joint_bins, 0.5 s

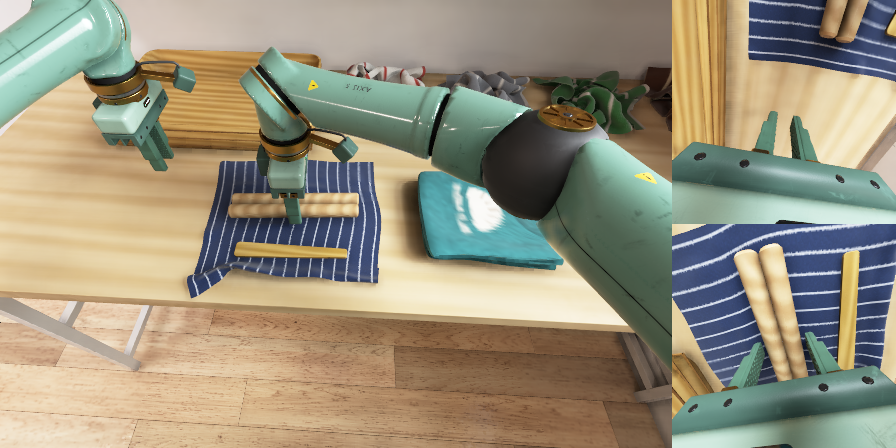R joints 94 -10 -91 55 -130 103 -59, 548 89 803, 0 0 -100, -100 -4 0, 58. L joints 84 45 -63 83 117 -124 -14, 589 316 854, 0 1 -100, -100 0 0, 20. Torso joints 215. Base. Head 3 54. Camera 195 4 1238, 58 3 -81, 5 -100 0

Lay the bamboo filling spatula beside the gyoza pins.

138 131 130 137 132 136 129 134 128 128 128 128 128 128 128 45 128 128 128 128 128 128
